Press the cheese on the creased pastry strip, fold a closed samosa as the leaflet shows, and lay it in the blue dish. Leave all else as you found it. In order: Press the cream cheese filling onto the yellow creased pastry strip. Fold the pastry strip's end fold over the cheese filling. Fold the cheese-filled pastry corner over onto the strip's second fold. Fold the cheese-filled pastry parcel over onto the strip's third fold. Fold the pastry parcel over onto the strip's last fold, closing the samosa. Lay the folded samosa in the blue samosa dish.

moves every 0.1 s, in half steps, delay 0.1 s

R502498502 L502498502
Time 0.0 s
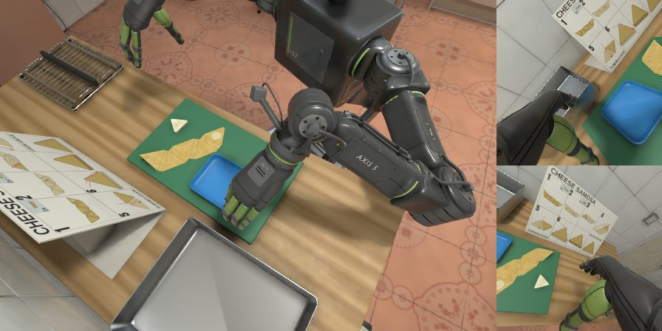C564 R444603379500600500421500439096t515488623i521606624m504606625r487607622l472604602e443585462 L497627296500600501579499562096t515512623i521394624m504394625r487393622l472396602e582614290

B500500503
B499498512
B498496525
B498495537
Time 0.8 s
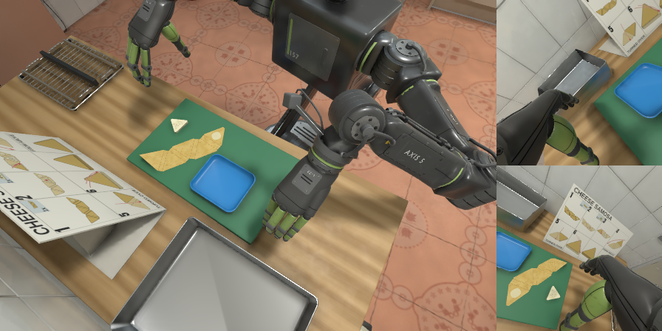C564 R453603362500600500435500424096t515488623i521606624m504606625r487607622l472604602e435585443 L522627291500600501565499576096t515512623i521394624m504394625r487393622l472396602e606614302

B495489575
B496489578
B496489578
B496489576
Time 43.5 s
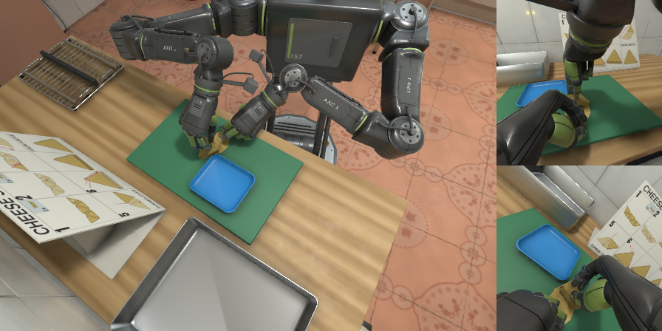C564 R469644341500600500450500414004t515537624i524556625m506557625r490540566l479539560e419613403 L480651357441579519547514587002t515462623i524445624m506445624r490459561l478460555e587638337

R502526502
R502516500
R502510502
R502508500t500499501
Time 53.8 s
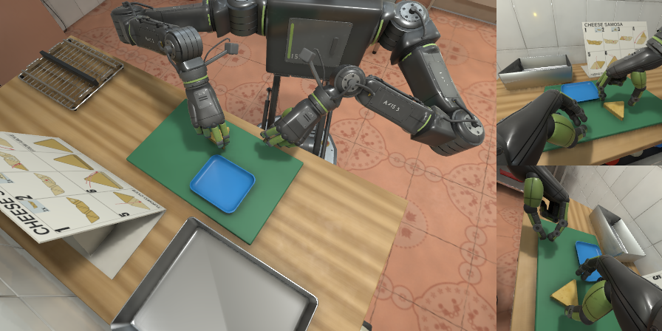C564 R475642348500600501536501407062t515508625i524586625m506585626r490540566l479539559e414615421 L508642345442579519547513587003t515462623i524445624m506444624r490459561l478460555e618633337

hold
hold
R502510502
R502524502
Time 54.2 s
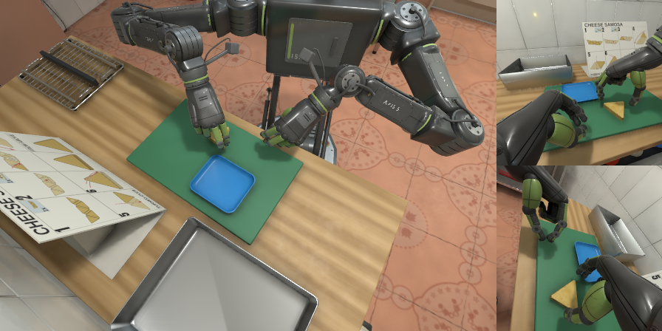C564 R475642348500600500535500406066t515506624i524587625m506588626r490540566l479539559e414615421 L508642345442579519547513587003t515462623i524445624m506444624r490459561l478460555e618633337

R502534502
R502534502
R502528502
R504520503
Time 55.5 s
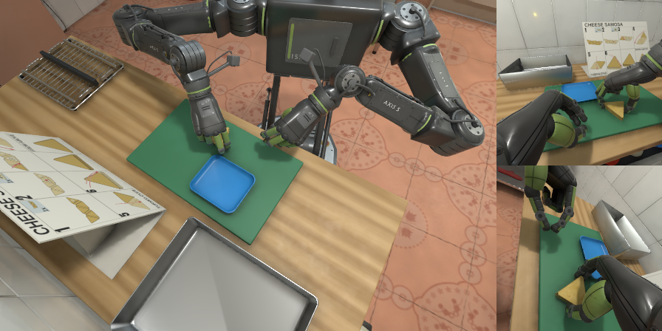C564 R475651348500600500535500406050t515513625i524578626m506580625r490540566l479539559e413618423 L508642345442579519547513588003t515462623i524445624m506444624r490459561l478460555e618633337

Rr500500497l500500498
Rt500506500i499498500m500499500
Rr500500497l501500497
Ri500497500r500501498l501501498
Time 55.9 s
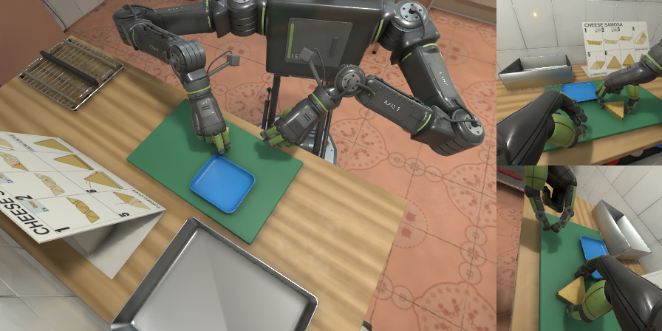C564 R475651348500600500535500406051t515514625i524579626m506581625r490540563l479539557e413618423 L508642345442579519547513587003t515462623i524445624m506444624r490459561l478460555e618633337

hold
Rt500504499r500501499l500501499
hold
R504498501
R504486501
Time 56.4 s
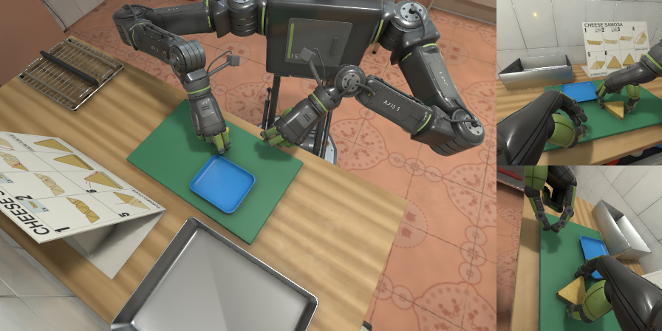C564 R475651348500600500535500406051t515514624i524579626m506581625r490541561l479540555e413618423 L508642345442579519547513587003t515462623i524445624m506444624r490459561l478460555e618633337

R502474500
R503458494
R504452487
R506466466
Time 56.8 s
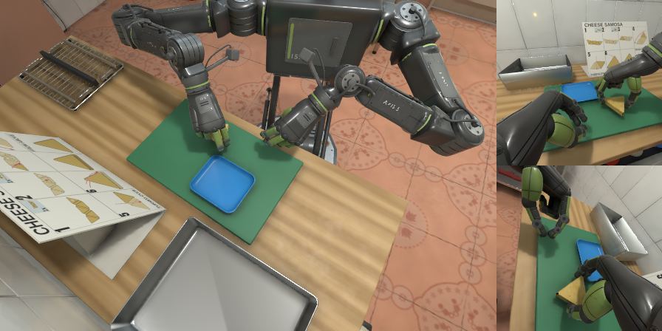C564 R475644347500600500535500406051t515514624i524578626m506581625r490541561l479540555e413617421 L508642345442579519547513587003t515462623i524445624m506444624r490459561l478460555e618633337

R509486445
R511496421
R512500405e526496421
R513502399
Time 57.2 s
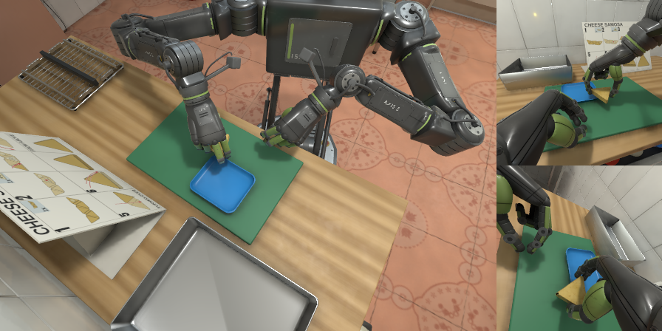C564 R477642333500600501535501406051t515514624i524578626m506581625r490541561l479540555e416616409 L508642345442579519547513588003t515462623i524445624m506444624r490459561l478460555e618633337

R514502405498500502500
R510502429t501504500i499497499m500498499
R506500454 L502498502
R504498478
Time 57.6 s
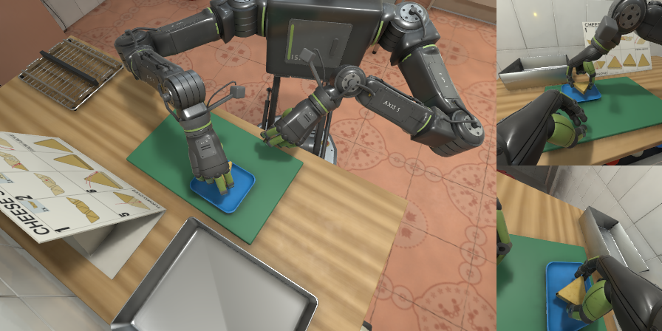C564 R479642315500600501535501406051t515514624i524578626m506581625r490541561l479540555e423616394 L508642345442579519546513588003t515462623i524445624m506444624r490459561l478460555e617633337

hold
hold
hold
hold
R502510502
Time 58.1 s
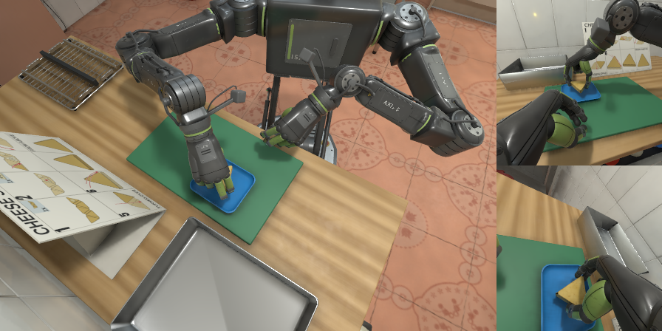C564 R479642313500600500535500406051t515514624i524578625m506580625r490541561l479540555e424616392 L508642345442579519547513587003t515462623i524445624m506444624r490459561l478460555e617633337

R501524504
R501530504
R502526502
R502522502
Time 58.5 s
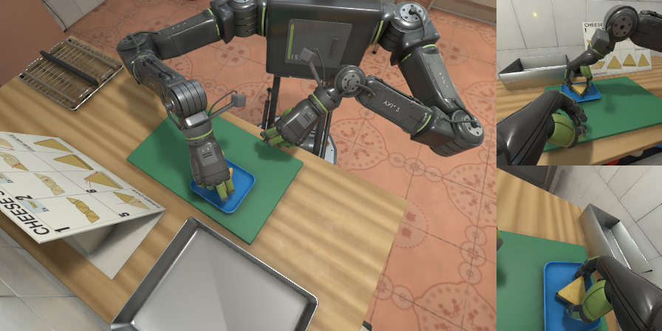C564 R479648314500600500535500406051t515514624i524578625m506580625r490541561l479540555e423619393 L508642345442579519547513587003t515462623i524445624m506444624r490459561l478460555e617633337

R502516502
R502510502
hold
hold
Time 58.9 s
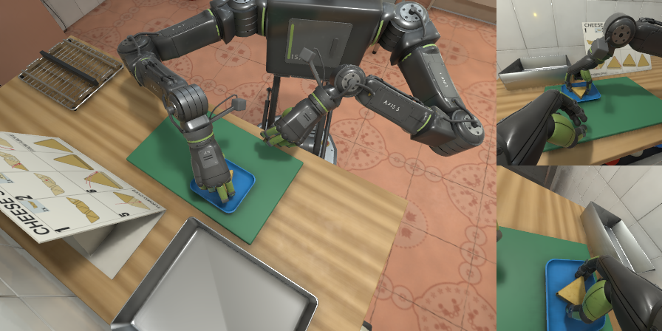C564 R479649314500600500535500406051t515514624i524578625m506580625r490541561l479540555e423619393 L508642345442579519547514587003t515462623i524445624m506444624r490459561l478460555e617633337

Rt501504500m501499500
Rt500501500i500499500m501500500 Lt500508502i500492502m500492502r500500501l501500501
Rt500499500i500501500m500501500 Lt500521502i501478502m501478502r500501503l501501503
Rt500497500i500504500m500504500 Lt500530501i500474501m500476501r501502504
Rt500495500i500506500m500506500 Lt500525500i500476500m500477499l500501503
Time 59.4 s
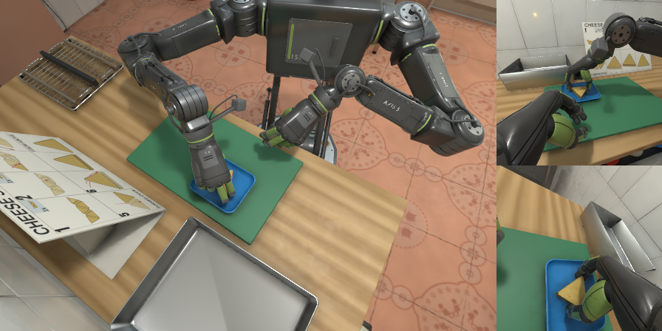C564 R479649314500600500535500406051t515513624i524577625m506580625r490541561l479540555e423619393 L508642345442579519547513587017t515469624i524437626m506437626r490459562l479460556e617633337

Rt500492500i500511500m500509500r500500502l500500502 Li499485499m500486499r500500502
Rt500490500i500511500m500509501r500499503 Ll500500502
Rt500490500i500510500m500508501 Ll500500501
Rt500493500i499507500r500500502l500500502 Lr500500501
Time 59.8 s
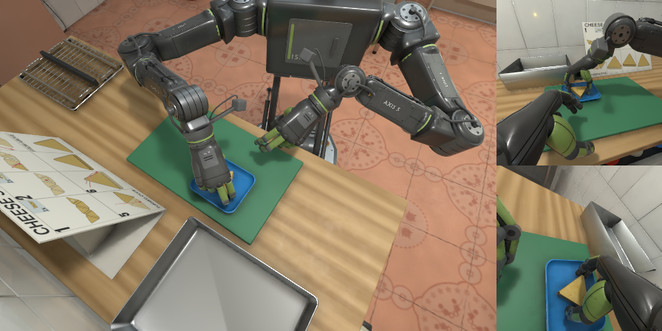C564 R479649314500600500535500406064t515508624i524586625m506587624r490541563l479540557e423619393 L508642345442579519547513588065t515493625i524413626m506414625r490460565l479461559e617633337

Rr500500502
Rt500498500i500498501m501506502
Rt500503500m500500501l501499501
R502506502t500506501i500496501m500498501r500500499l501499499
R502498502t500507500r500500497l500500498
